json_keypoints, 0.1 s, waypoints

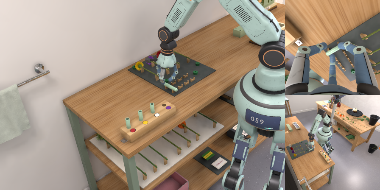R 24 -486 87, 4 -12 -99, -99 -14 -2, 35, tips 0 -26 147, 22 12 147, -22 13 147. Base. Camera 1223 197 1001, -67 -46 -59, -51 86 -10
{"arm": {"points": [19.7, -471.3, 205.7, 51.5, -482.1, 87.2, -3.1, -489.9, 86.1], "thumb": [0.0, -25.7, 146.7], "index": [22.1, 12.5, 146.6], "middle": [-22.2, 13.0, 146.7]}, "base": [0.0, 0.0, 0.000]}

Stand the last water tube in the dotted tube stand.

{"arm": {"points": [-13.9, -502.9, 185.5, 15.1, -492.3, 66.3, -39.1, -502.7, 65.0], "index": [21.9, 12.4, 145.7], "middle": [-22.1, 13.0, 146.7]}, "base": [-0.2, -0.5, 0.000]}
